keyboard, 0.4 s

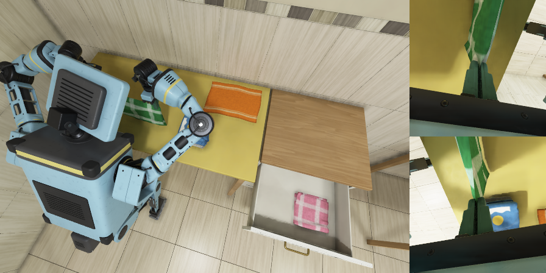R -242 746 520, -3 99 -12, 29 13 95, 2. L -580 746 625, -4 99 -13, -28 -14 -95, 3. Base. Camera 1787, 0 90 43, 100 1 0

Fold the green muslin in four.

R> x2 L> a1 s1 x3
